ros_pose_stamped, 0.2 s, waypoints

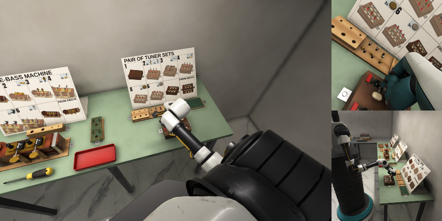R 434 -371 58, 2 -1 -100, 92 -39 2, 0, tips 21 44 80, 18 45 123, 6 44 75, -10 40 66, -22 39 60. Base. Head -38 52. Camera 48 -50 747, 49 -38 -78, -62 -79 0
pose: {position: {x: 0.4342, y: -0.3707, z: 0.0583}, orientation: {x: 0.832, y: 0.554, z: 0.006, w: 0.007}}
gripper: {position: 0.0000}
thumb: {thumb_x: 0.0211, thumb_y: 0.0442, thumb_z: 0.0804}
index: {index_x: 0.0177, index_y: 0.0447, index_z: 0.1234}
middle: {middle_x: 0.0060, middle_y: 0.0437, middle_z: 0.0746}
ring: {ring_x: -0.0100, ring_y: 0.0405, ring_z: 0.0660}
little: {little_x: -0.0223, little_y: 0.0389, little_z: 0.0599}
base: {forward: 0.0000, left: 0.0000, turn_left: 0.000}
head: {pan: -0.666, tilt: 0.899}

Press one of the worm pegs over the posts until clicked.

pose: {position: {x: 0.4266, y: -0.3691, z: 0.0387}, orientation: {x: 0.833, y: 0.553, z: 0.000, w: -0.001}}
thumb: {thumb_x: 0.0211, thumb_y: 0.0438, thumb_z: 0.0801}
index: {index_x: 0.0175, index_y: 0.0488, index_z: 0.1248}
middle: {middle_x: 0.0059, middle_y: 0.0433, middle_z: 0.0753}
ring: {ring_x: -0.0098, ring_y: 0.0404, ring_z: 0.0667}
little: {little_x: -0.0227, little_y: 0.0389, little_z: 0.0606}
base: {forward: 0.0000, left: -0.0001, turn_left: 0.000}
